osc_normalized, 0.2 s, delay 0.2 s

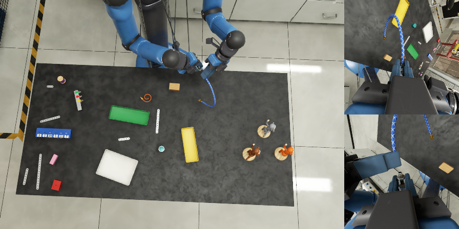R 358 -3 316, 10 58 -81, 7 -82 -57, 21. L 416 3 328, 10 -57 -81, -7 -82 57, 11. Base. Camera 734 -350 1516, -19 11 -98, 48 88 0

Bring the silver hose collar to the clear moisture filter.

[0.031, 0.006, 0.004, 0.000, 0.000, 0.000, 1.00, -0.028, 0.002, -0.002, 0.000, 0.000, 0.000, 1.00, 0.000, 0.000, 0.000]
